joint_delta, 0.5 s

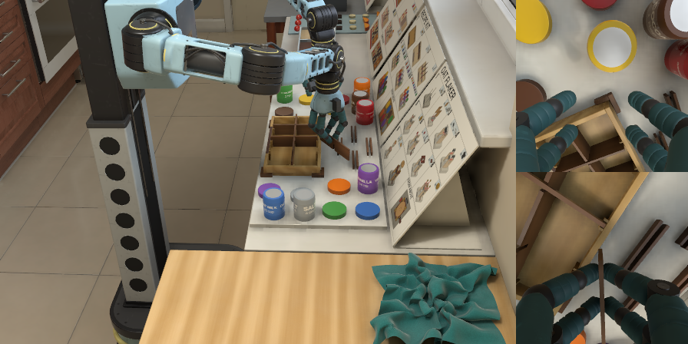R joints 86 22 -103 89 85 -75 35, 475 -50 841, 1 0 -100, 84 55 1, 0, tips 19 -8 130, 19 6 130, -19 7 130, -19 -7 131. L joints 87 45 -101 105 -95 77 34, 456 166 866, 0 -1 -100, 90 -44 0, 47, tips 19 31 131, 19 -31 131, -19 -32 131, -19 31 131. Torso joints 683. Base. Camera 480 -1524 1673, -11 84 -54, 99 10 -5

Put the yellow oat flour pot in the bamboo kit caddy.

R538595457764463508210500t500513493i500478487m500479488r500521487 L494529511419511502652501t500501500i500499500m500500500r500501500 B500500500
